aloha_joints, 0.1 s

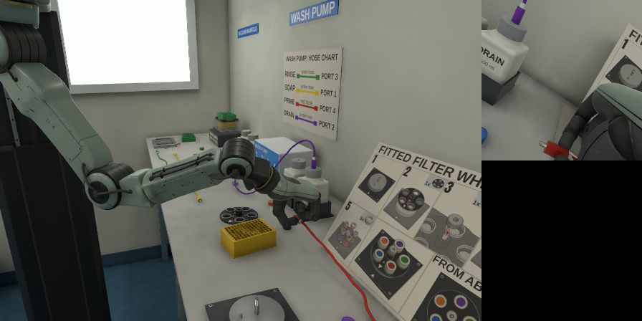R joints -44 31 81 29 -71 -30, 497 569 69, -2 23 -97, 23 95 22, 1, tips 23 41 128, 25 68 130, 8 54 76, -14 51 68. Torso joints 685. Base. Camera 1075 91 458, -84 45 -29, 48 88 -1
[-0.766, 0.539, 1.422, 0.501, -1.247, -0.530, 0.01, 0.023, 0.041, 0.128, 0.025, 0.068, 0.130, 0.008, 0.054, 0.076, -0.014, 0.051, 0.068, 0.685, 0.000, 0.000, 0.000]

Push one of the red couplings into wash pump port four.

[-0.816, 0.489, 1.597, 0.448, -1.291, -0.376, 0.00, 0.024, 0.050, 0.123, 0.027, 0.058, 0.125, 0.008, 0.054, 0.076, -0.014, 0.051, 0.068, 0.685, 0.000, 0.000, -0.001]
